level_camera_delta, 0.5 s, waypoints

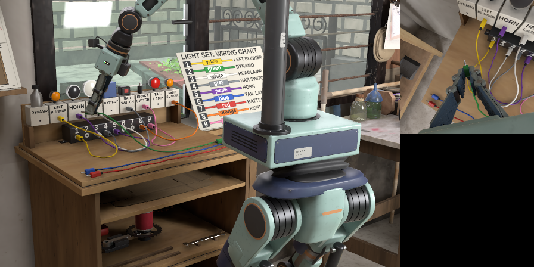R -310 366 1645, -42 90 8, 21 1 98, 12. Camera 530, 0 26 97, 100 -1 0

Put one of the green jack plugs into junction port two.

R492497586500562500488
